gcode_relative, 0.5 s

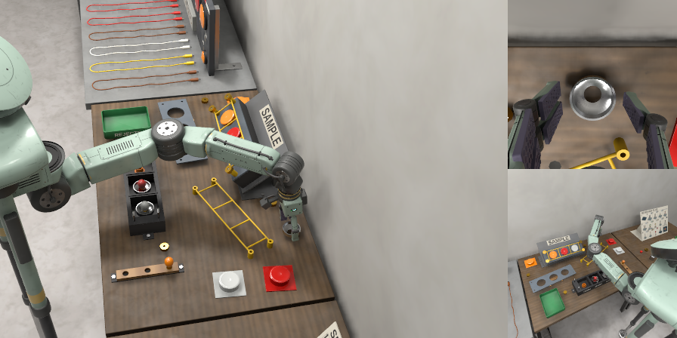R 812 -361 32, 13 -5 -99, -36 -93 0, 73. Base. Camera -10 -1256 1423, 43 58 -70, 83 -55 6

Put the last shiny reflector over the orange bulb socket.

G91 G1 X-0.9 Y0.6 Z-0.1 A0.0 B0.0 C0.0 S47.2
